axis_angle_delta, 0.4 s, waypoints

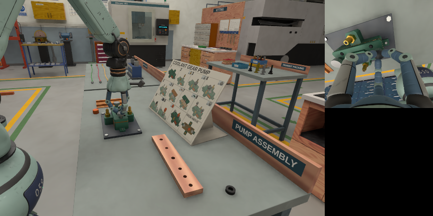R 346 204 95, 0 1 -100, -71 -71 0, 16, tips 0 -14 145, 14 8 145, -16 7 145. Base. Camera 263 -536 409, 32 87 -38, 94 -33 2

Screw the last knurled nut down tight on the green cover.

position: 0.1 -0.1 0.5; rotation: -0.02 0.01 1.00 23.2; gripper: 2.4; thumb: 0.0 -0.9 0.1; index: 0.6 0.4 0.1; middle: -0.4 0.5 0.1
base: 0.0 0.0 0.0
